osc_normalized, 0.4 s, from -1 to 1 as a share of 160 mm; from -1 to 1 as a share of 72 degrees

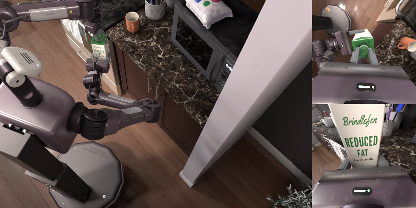R 512 -16 1048, 94 24 -24, 24 -97 0, 67. L 516 -17 1187, 0 1 -100, 100 0 0, 26. Camera -225 -568 2241, 42 14 -90, 36 -93 3

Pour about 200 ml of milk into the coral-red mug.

[0.000, 0.000, 0.000, 0.000, 0.000, 0.000, -0.18, 0.002, 0.000, 0.001, 0.001, 0.003, 0.643, 0.62]
